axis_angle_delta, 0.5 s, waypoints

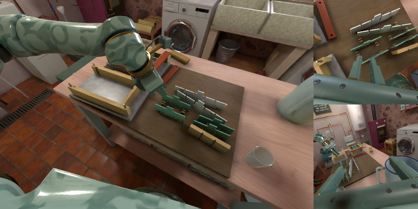R 422 -484 275, 58 80 -13, 81 -59 0, 110. L 444 65 142, 28 -37 -89, -80 -60 0, 20. Base. Camera 155 16 460, 58 13 -81, 22 -97 0

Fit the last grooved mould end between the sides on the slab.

right position: 0.0 0.0 0.0
left position: -4.2 -9.1 -0.5; rotation: -0.34 -0.13 -0.93 33.1
base: 0.0 0.0 0.0
